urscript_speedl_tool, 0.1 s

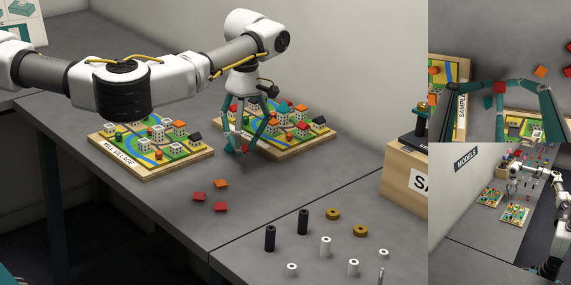R 75 785 1402, 0 100 0, -95 0 -31, 25, tips 0 -20 199, 17 10 200, -15 9 200. Base. Camera 833, 1 48 88, 100 -1 0

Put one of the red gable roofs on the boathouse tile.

speedl(in_tool([-0.180, 0.069, -0.084, 0.01, -0.01, -1.23]), a=5)
rq_move(241)
set_thumb([0.000, 0.000, 0.000])
set_index([0.000, 0.000, 0.000])
set_middle([0.000, 0.000, 0.000])
set_base([0.000, 0.000, 0.00])
